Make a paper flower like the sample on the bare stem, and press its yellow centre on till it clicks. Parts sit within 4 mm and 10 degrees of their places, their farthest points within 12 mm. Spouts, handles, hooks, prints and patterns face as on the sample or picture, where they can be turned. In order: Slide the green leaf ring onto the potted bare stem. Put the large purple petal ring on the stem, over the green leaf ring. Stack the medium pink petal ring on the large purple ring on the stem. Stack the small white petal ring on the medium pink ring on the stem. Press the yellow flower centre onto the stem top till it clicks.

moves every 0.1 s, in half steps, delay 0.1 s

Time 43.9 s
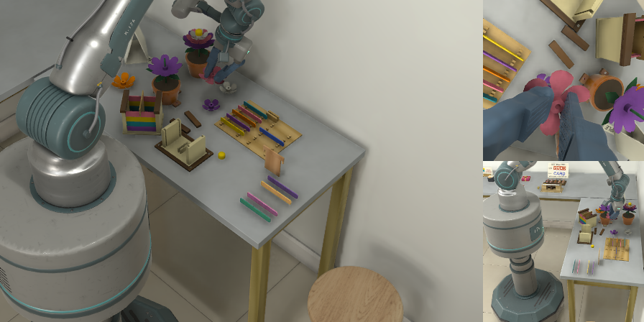C546 R482820634468594511413466537013e468686578

R400478551501482502500
R404482545501486502500
R412488538501492502500
R433496526501496502500
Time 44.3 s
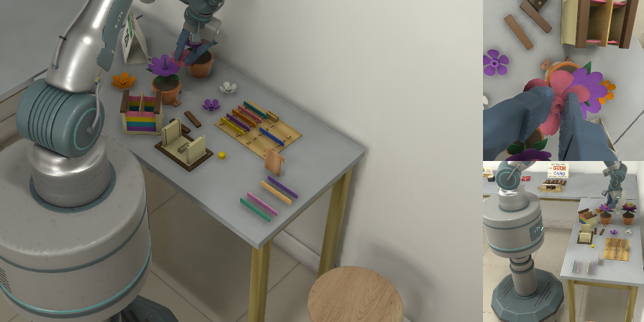C546 R462816645467594506410466526013e456684584

R456502515
R478504505
hold
hold
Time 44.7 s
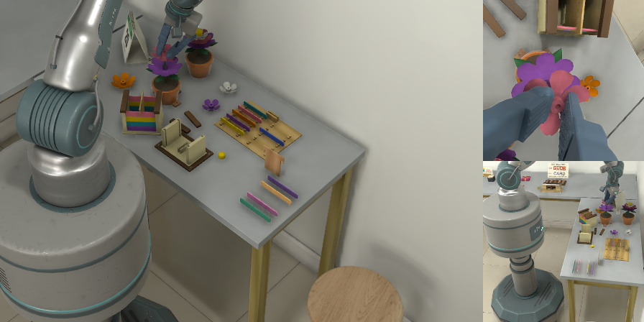C546 R452817649466594506409466524013e451685587

hold
hold
hold
R502498495
hold
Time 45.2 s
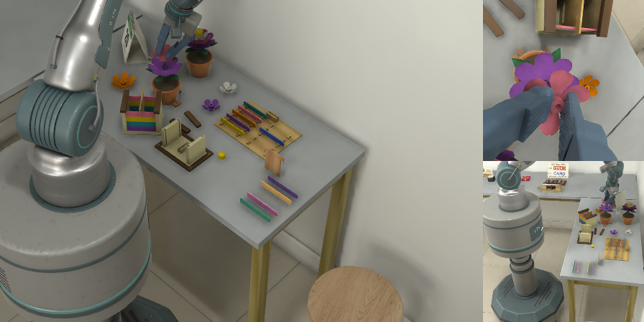C546 R452817649466594506409465524013e451685587

hold
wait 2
R498500496
R498502494
R498506494
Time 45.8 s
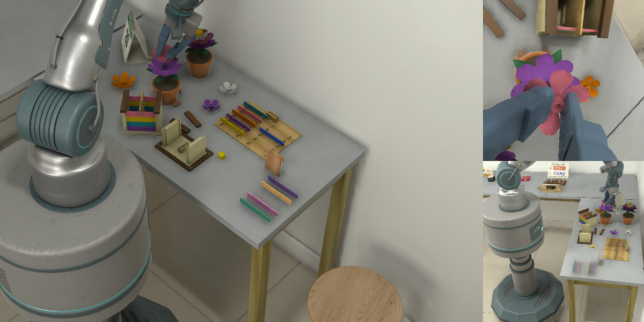C546 R452817649466594506409465524013e451685586

R498508496
R501508497
R501508497
R499508498
